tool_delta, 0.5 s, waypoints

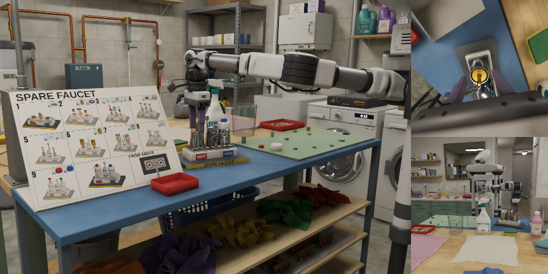R -27 222 1209, 0 100 0, -43 0 90, 58. Base. Camera 1208, 0 21 98, 100 -1 0

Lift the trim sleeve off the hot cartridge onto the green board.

R500500520500501500500 B500500500
